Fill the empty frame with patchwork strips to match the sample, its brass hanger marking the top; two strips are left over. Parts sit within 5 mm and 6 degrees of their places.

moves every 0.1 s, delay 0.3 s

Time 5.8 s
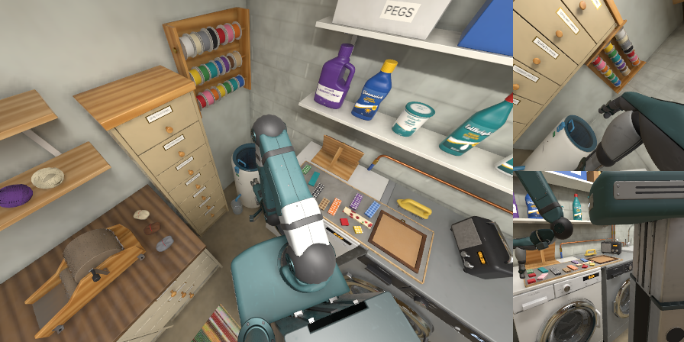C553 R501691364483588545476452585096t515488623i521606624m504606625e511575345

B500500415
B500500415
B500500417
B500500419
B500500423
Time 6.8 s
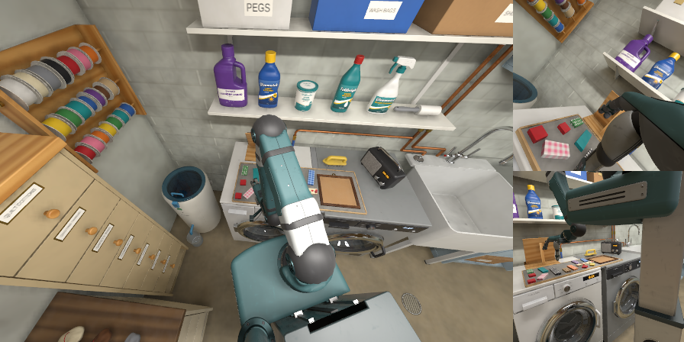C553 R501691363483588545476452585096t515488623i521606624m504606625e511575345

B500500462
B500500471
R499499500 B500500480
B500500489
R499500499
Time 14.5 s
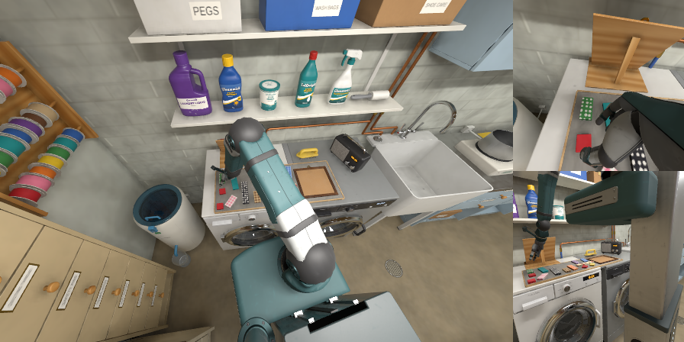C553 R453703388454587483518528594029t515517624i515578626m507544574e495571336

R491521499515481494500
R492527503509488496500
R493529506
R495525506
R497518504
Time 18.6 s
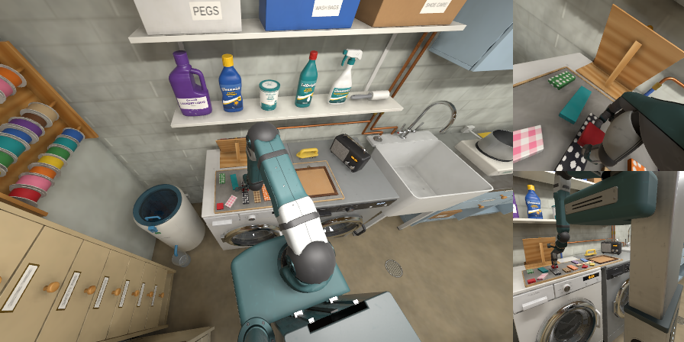C553 R490719391485599498489500599021t515521624i516571625m507544567e510581348

R558498503500505494500
R558499503500505494500
R558499504500505494500
R558498503500505494500
R558498503500505494500
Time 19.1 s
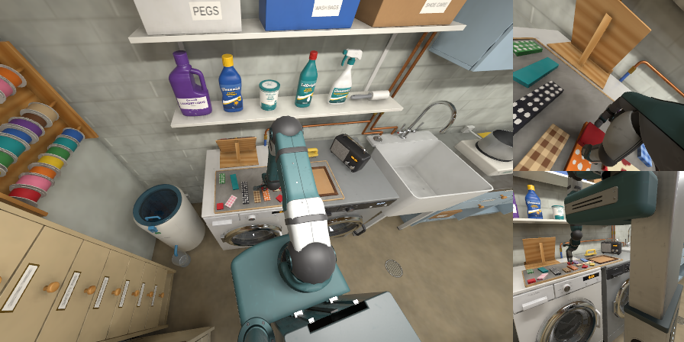C553 R520718392496600500498500600021t515521624i516571625m507544567e528579351

R558499502500505493500
R558499503500504493500
R558499503499504494500
R558498503499505494500
R558498502500504494500
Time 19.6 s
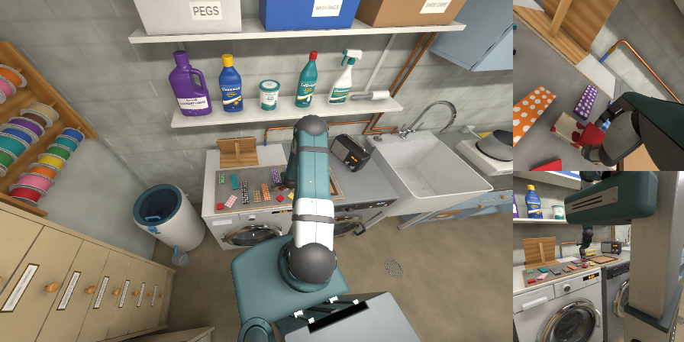C553 R549718394506600500506500600021t515521624i516571625m507544567e546578350

R557499502500504494500
R552504502499503495500
R544509502499503495500
R527516501
R511521499500500498500
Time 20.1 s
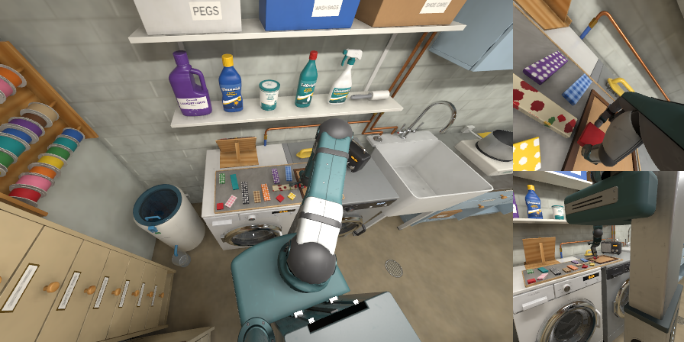C553 R578718395516599498514500599021t515521624i516571625m507544567e562580346

R502518499500496496500
R499512500500491493500
R498507499500488490500t502505499m500500499
R497504499500486488500
R497503498500485487500
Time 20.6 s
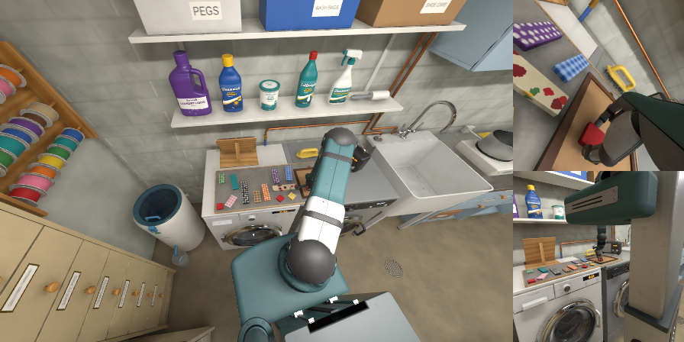C553 R585726395524597498509500600021t514521624i515571625m507544567e566588348

R497503498501485487500
R496503498502486486500
R496501498502487487500t499504500
R497494499501492492500
R498485499
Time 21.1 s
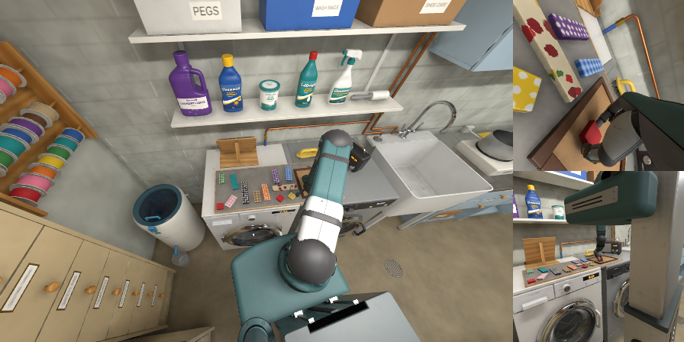C553 R585726395545589508483499599021t517522624i515572625m507544566e564591349

R497484495499503503500
R494488490498507508500
R493496487498509510500
R493500488499509510500
R496502492499506506500
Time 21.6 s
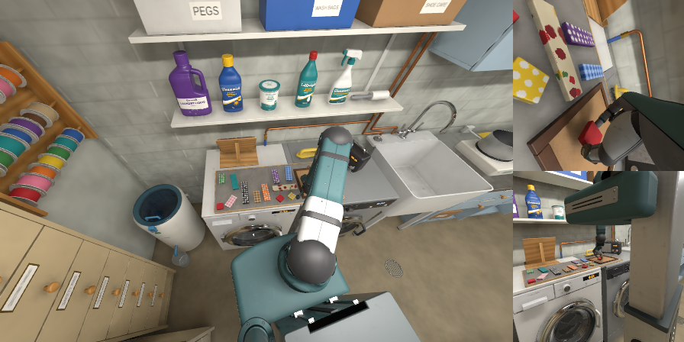C553 R583721393546588509481500598022t516521624i515571625m507544566e563585348

hold
hold
hold
R498503500500498499500
R497507500500496497500
R498510500
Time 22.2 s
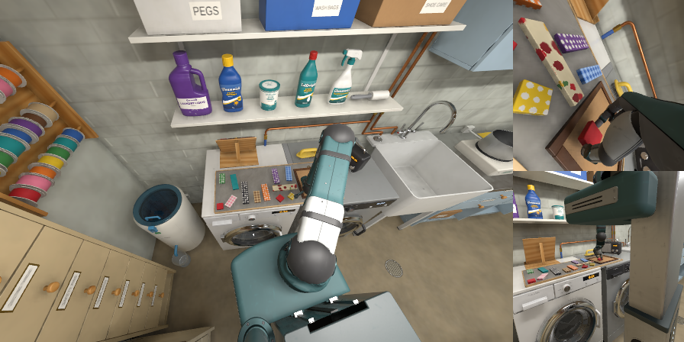C553 R581721389538592504489500599022t516521624i515571625m507544566e563584347

R499510500
R498508500
R497506500
hold
hold
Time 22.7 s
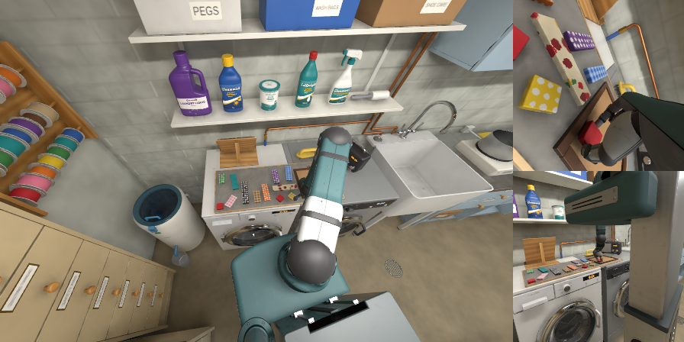C553 R580726389540591505486500599022t516521624i515571625m507544566e563588349

hold
Rt500504500i500496500
R499501500500500500500t500501500i500499500
Rt500499500i500501500
Rt500497500i500503500
hold
R500500500
Ri500502500m500500503
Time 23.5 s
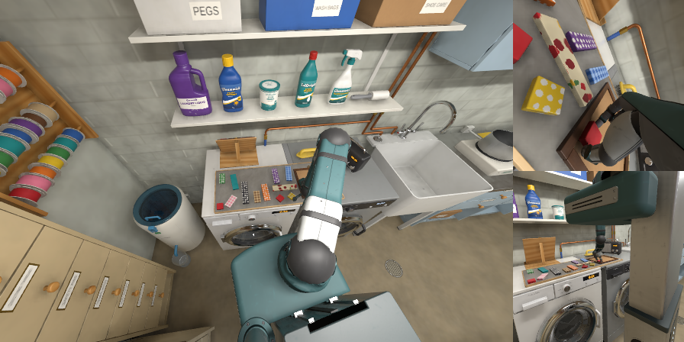C553 R580726389540591506486500599023t515520624i515572625m507544566e563589349

Rm500500505
R500499500499500500500
R501499501494497499500m500500502
R502498503489493498500m500500501
R502497503487490497500m500500502
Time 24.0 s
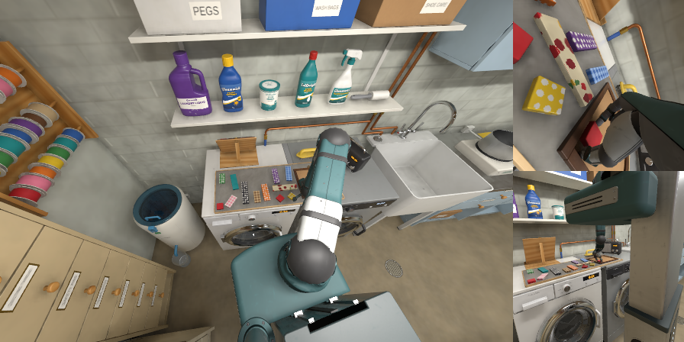C553 R580726389540591505486501599027t515518624i515576625m507544570e563589349

R502496503487489497500
R501497501489490497500m500500502
R501498498491492497500
R501499494495495499500m499500501
R501499491498499500500
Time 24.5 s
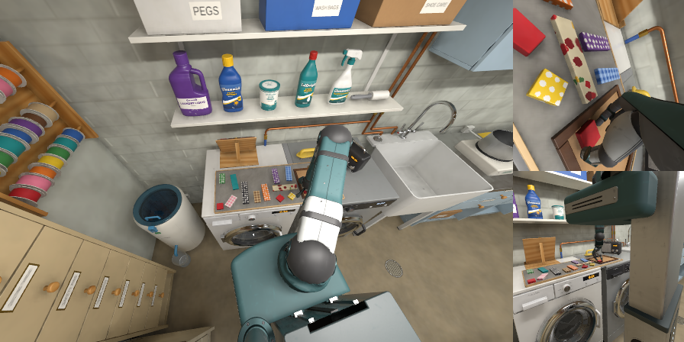C553 R581725390545589493471522593027t515518624i515576625m507544573e562585348

R501500490
R501500492500501500500m500500501
hold
hold
R500499503
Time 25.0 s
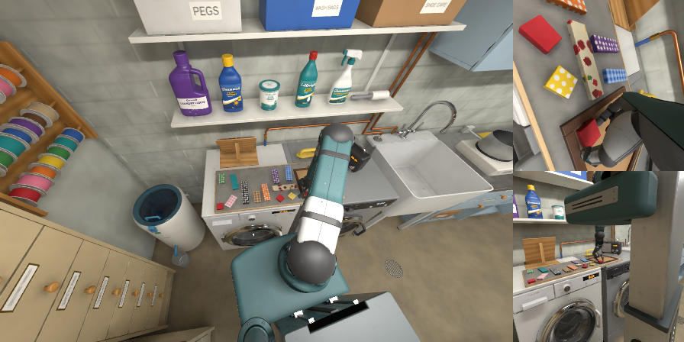C553 R581725386546588491468526591027t515518624i515576625m506544574e562583347

R500496505500499500500
R499491505
R499487503
R500490501
hold
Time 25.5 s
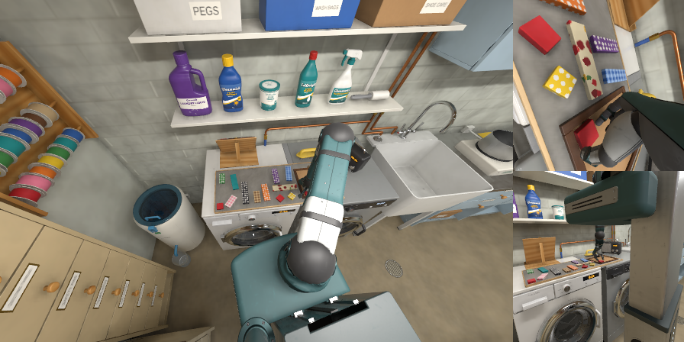C553 R581723387546588491467527591027t515518624i515576625m506544574e562582347

hold
hold
R490495498501499500500t500496500i500504500
R478489495501497500500
R465487492502494500500
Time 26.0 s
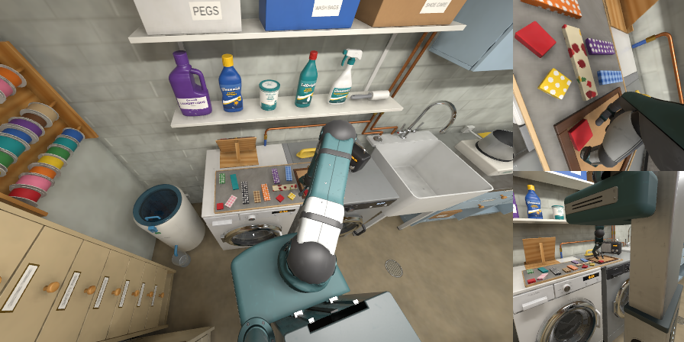C553 R581721387546588491467526591027t515518624i515576625m506544574e562580346

R455488490502492500500i500501500
R448493490503490500500
R445497489503489501500
R444500488503489501500
R444500488503488501500
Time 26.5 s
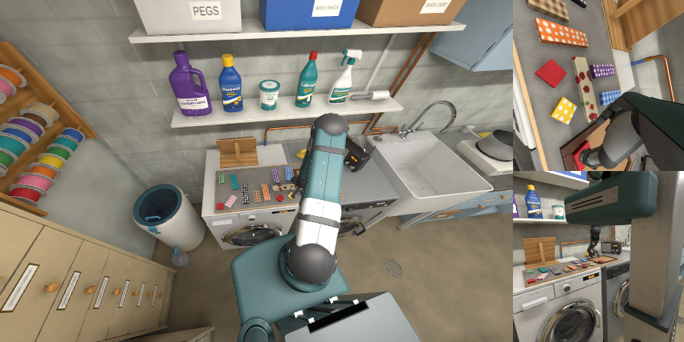C553 R563715384547588500457523587033t515514624i515580625m506544574e550573347

R443501489503487501500
R443501489503487501500
R443500488503487502500
R443500488503487502500
R443500487503486502500
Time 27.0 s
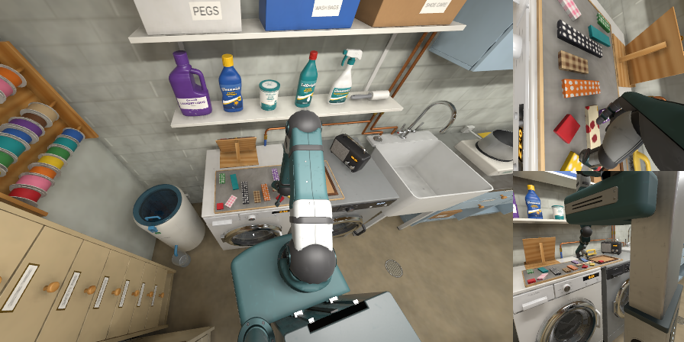C553 R531715378543589517436517575033t515514624i515580625m506544574e531574348

R443500488503486502500
R443500488503486502500
R443501488503486502500
R443500488503487503500
R443500488502487503500
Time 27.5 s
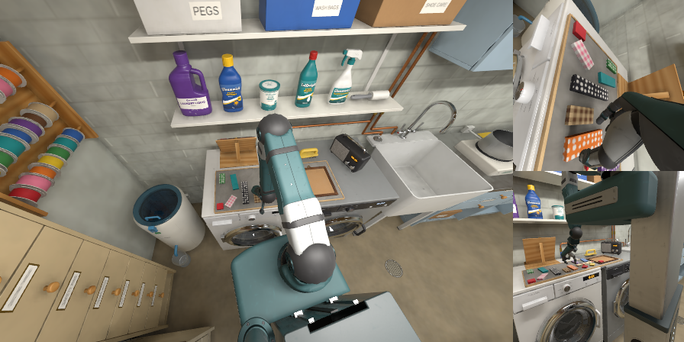C553 R505715373536588530421512560033t515514624i515580625m506544574e510575345

R443500488502487503500
R443500487502487503500
R444500487502488503500
R444501487502489503500
R446505489502489503500
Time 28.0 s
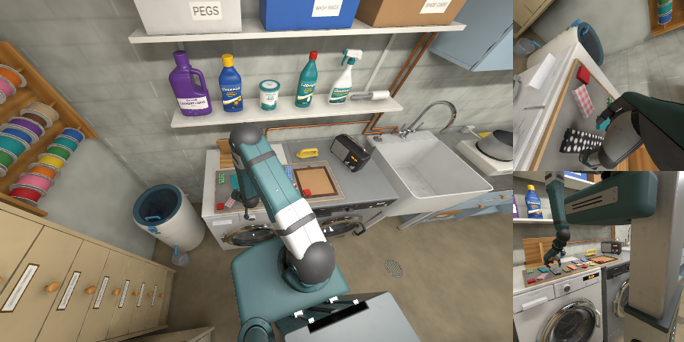C553 R473715368522588542408506538033t515514624i515580625m506544574e492577338

R451509489502491503500
R462513491501493503500
R473515493501495502500
R485510496
hold
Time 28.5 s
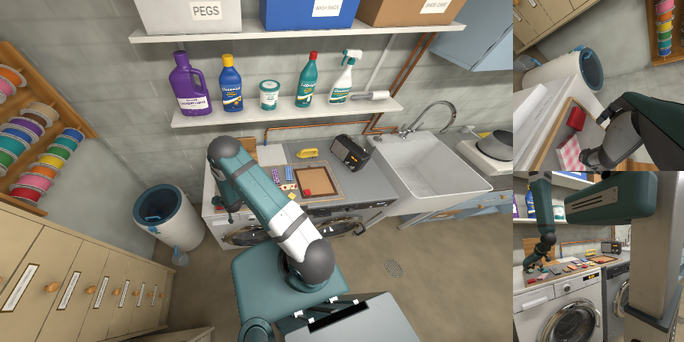C553 R451719364512587547403501523033t515514624i515580625m506544574e479583330

hold
R500500499
R500501499
R500505500
R501508500
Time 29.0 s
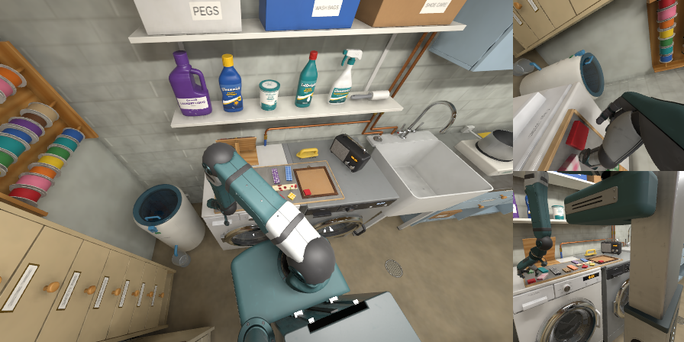C553 R447721363510587548402500521033t515514624i515580625m506544574e476586329

R501510500
R500509500
R500508500
R500507500
R498504500
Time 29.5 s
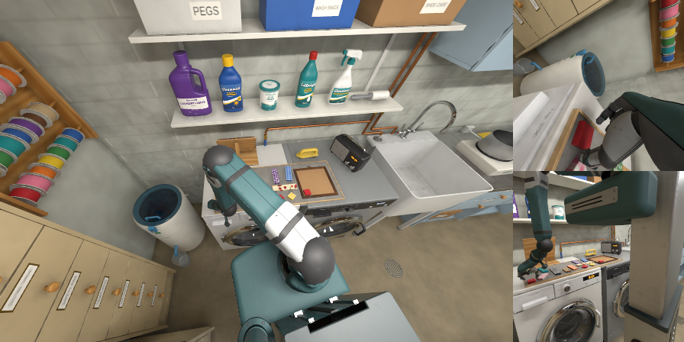C553 R447725363510587548402500521033t515514624i515580625m506544574e476589330

R495502499500499500500
R493501498
R493500498500499500500
hold
R499500500
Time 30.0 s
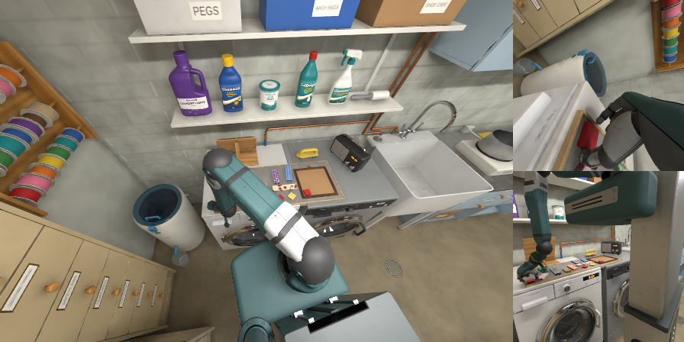C553 R445727362510587548402500520033t515514624i515580625m506544574e475592329

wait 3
Rt500505500i500495500
hold
Rt500505500i500495500
Rt500499500i500495500
Rt501499500i500495500
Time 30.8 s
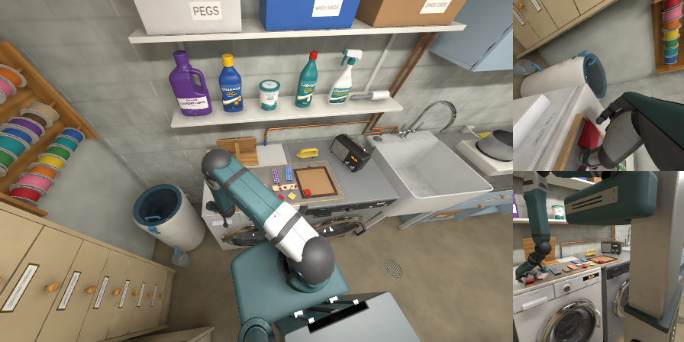C553 R444727362509587548402500519030t515515624i515578625m506544574e474592329

Ri500495500
Ri500495500
Ri500495500
Ri500497500
Rt500505500i500496499m500500499
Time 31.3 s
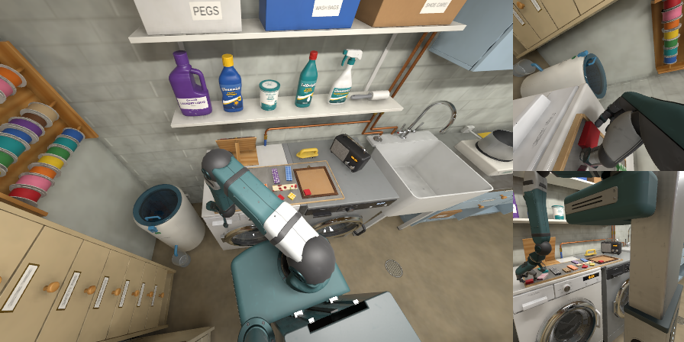C553 R444727362509587548402500519027t515515625i515571626m506544574e474592329

Rt500507499i500494498m500500497
Rt501508499i501493498
Rm500500497
Rm500500497
Rm500500497
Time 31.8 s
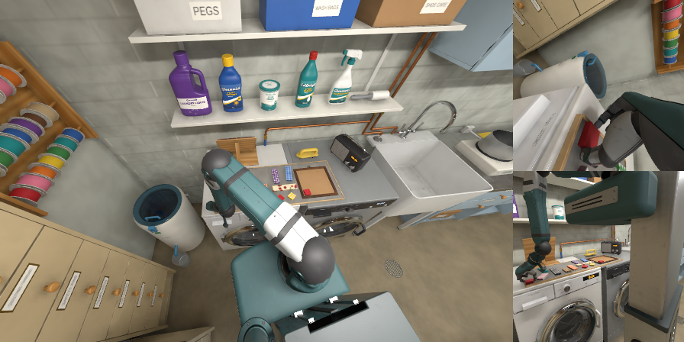C553 R444727362509587548402500519024t515516624i515568625m506544573e474592329

Rm500500497
hold
R500495500m500500498
R501485500
R507479503500502500500
R519479508499505500500
R532484513499508500500
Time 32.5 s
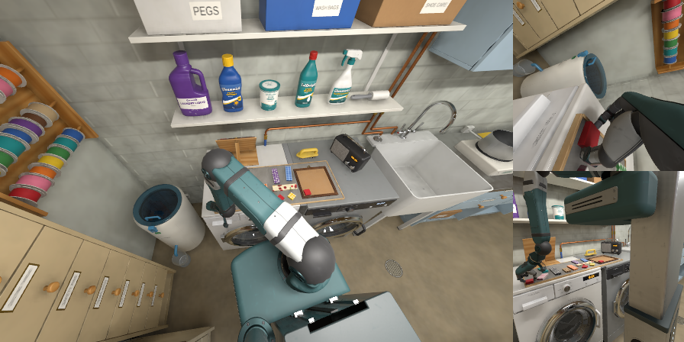C553 R444726362509587548402500519024t515517624i516568625m506544567e475589329

R543490518499511500500
R549495521498513500500
R551498521498514500500
R552500521499514500500
R553500522499515501500
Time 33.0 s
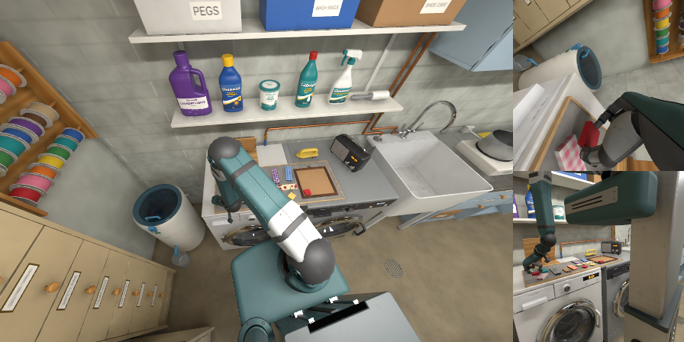C553 R459717368515588545405500532024t516517624i516568625m506544567e485581334

R552500522499515501500
R552500522499515500500
R553500522499515500500
R553500521499515500500
R553499521499515501500
